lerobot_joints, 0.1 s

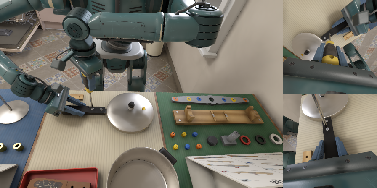R joints 36 67 -69 116 -73 41 -69, 331 -136 21, 0 78 -63, 100 0 0, 33. L joints 100 0 -95 99 -80 83 48, 331 -91 174, 0 -1 -100, -77 -64 1, 31. Torso joints 408. Base. Camera 725 3 584, -64 16 -75, 8 99 13
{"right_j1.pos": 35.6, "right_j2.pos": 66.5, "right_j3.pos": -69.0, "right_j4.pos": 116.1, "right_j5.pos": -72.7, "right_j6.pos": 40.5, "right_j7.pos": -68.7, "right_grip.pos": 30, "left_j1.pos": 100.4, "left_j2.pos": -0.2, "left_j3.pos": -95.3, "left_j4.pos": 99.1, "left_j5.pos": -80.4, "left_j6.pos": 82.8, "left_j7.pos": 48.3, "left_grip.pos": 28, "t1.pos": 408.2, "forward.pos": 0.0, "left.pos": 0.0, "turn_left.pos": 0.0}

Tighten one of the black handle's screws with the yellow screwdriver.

{"right_j1.pos": 35.4, "right_j2.pos": 66.4, "right_j3.pos": -69.1, "right_j4.pos": 115.9, "right_j5.pos": -72.9, "right_j6.pos": 40.3, "right_j7.pos": -68.9, "right_grip.pos": 0, "left_j1.pos": 102.6, "left_j2.pos": -0.9, "left_j3.pos": -97.1, "left_j4.pos": 98.8, "left_j5.pos": -78.7, "left_j6.pos": 81.1, "left_j7.pos": 79.4, "left_grip.pos": 0, "t1.pos": 408.9, "forward.pos": 0.1, "left.pos": 0.0, "turn_left.pos": 0.0}
